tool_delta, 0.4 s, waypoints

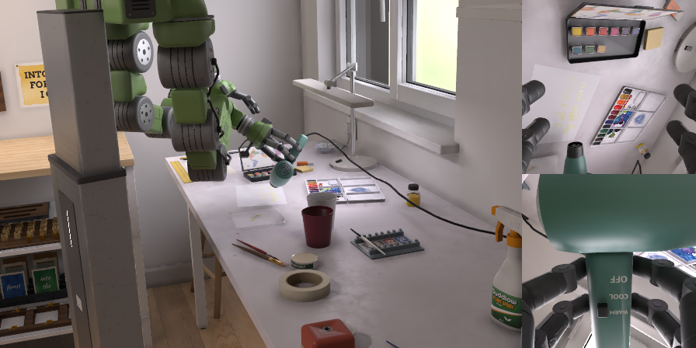R 70 496 1926, 82 56 -15, -19 50 84, 29, tips 18 -22 146, 18 23 146, -18 23 146, -18 -22 146. L -91 441 2215, 51 86 -2, 79 -45 42, 109, tips 19 63 147, 18 -62 147, -18 -63 146, -18 63 147. Base. Camera 649, -1 27 96, 100 5 0

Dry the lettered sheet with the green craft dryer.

R505490502500500500485t500532484i501453472m501453471r501545471 L500500500500500500501t500500500i500500500m500500500r500500500 B500500500
